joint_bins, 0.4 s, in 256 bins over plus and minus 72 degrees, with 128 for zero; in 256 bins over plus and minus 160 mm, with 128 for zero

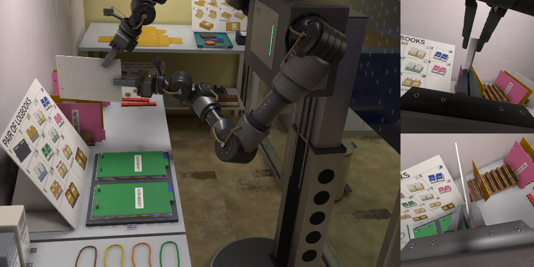R joints 120 4 -118 100 -71 -8 18, 613 -97 1159, 55 -15 -82, -25 -97 0, 20. L joints 27 -7 -67 99 58 -33 -9, 582 -91 1095, 97 -26 -1, -26 -97 0, 2. Torso joints 826. Base. Camera 613 1293 1616, -20 -87 -46, -98 20 5

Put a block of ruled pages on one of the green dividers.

138 126 127 135 129 136 135 47 127 132 126 133 132 127 117 0 128 128 128 128
